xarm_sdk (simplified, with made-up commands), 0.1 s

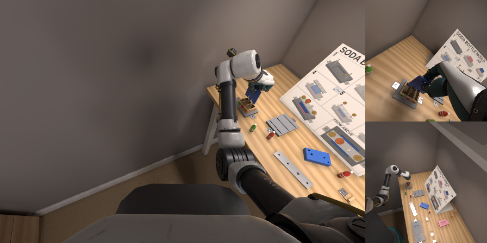R 551 -304 120, 4 -11 -99, 42 -90 12, 0, tips 15 41 124, 24 54 125, 7 54 126, -10 42 56, -22 42 51. Base. Camera 65 -1 615, 55 1 -84, 1 -100 0
arm.set_servo_cartesian([550.5, -303.8, 120.1, 173.3, 0.4, 25.2])
arm.set_gripper_position(0)
arm.move_thumb(15.1, 40.9, 124.3)
arm.move_index(23.9, 54.2, 125.0)
arm.move_middle(6.7, 53.8, 125.6)
arm.move_ring(-9.6, 42.1, 55.9)
arm.move_little(-21.9, 41.8, 50.8)
base.move(0.0, 0.0, 0.0)

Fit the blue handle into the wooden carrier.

arm.set_servo_cartesian([551.7, -304.6, 109.2, 173.3, 0.3, 25.5])
arm.move_thumb(16.7, 55.3, 118.9)
arm.move_index(22.4, 47.2, 122.4)
arm.move_middle(5.8, 45.8, 121.7)
arm.move_ring(-9.8, 41.5, 56.4)
arm.move_little(-21.3, 41.0, 51.2)
base.move(0.1, 0.1, 0.0)
